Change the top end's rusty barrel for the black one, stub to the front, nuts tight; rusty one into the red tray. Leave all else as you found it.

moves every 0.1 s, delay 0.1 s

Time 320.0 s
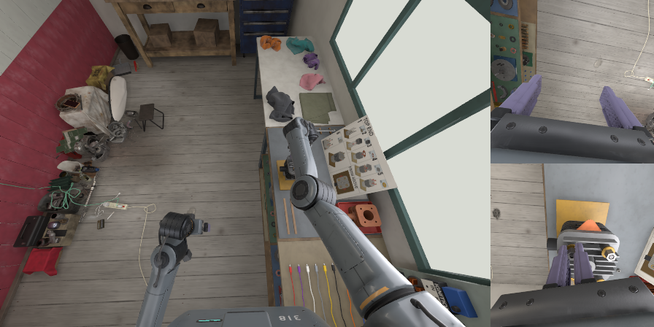C567 R567699345500600500598500519012e550614274 L453683253500600500400500496094e436645165 E498566

R500500500500516500500
R500500500500506500500
hold
hold
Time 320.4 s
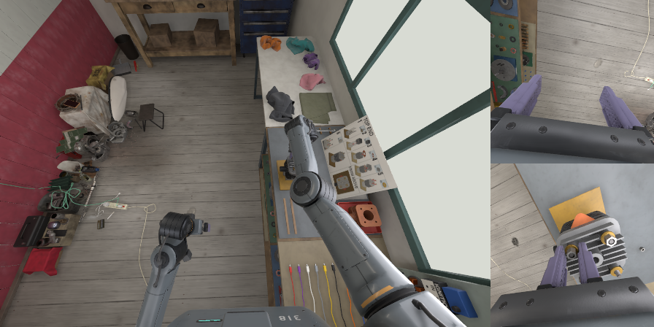C567 R567699345500600500599500485022e549612275 L453683253500600500400500496094e436645165 E498566

hold
hold
R500500501500477500500
R500500501500454500500
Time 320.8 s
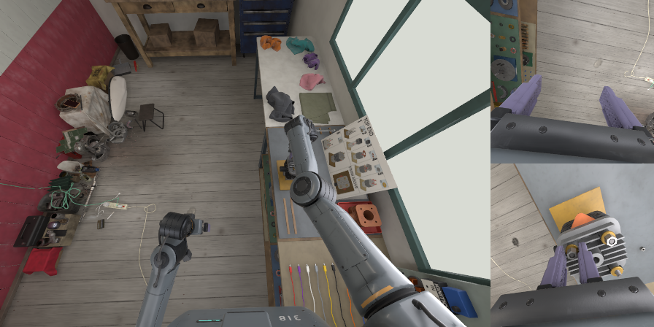C567 R567699345500600500599500485022e549612275 L453683253500600500400500496094e436645165 E498566

R500500499500446500500e503512493
R500500499500445500500
R500501499500445500500
R501500501500446501500
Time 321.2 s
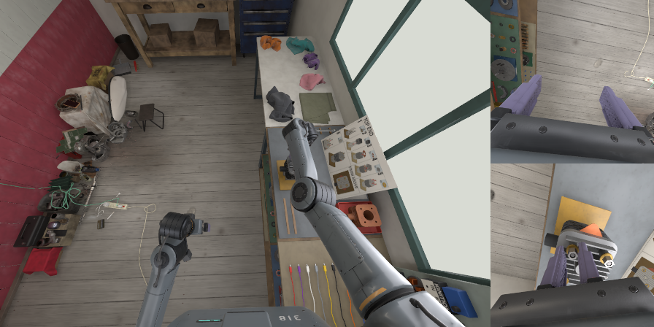C567 R567699345500600500582500557022e550616272 L453683253500600500400500496094e436645165 E498566

R500500500500446501500
R500500500500445500500
R500501499500445500500e508516488
R500500500500446500500
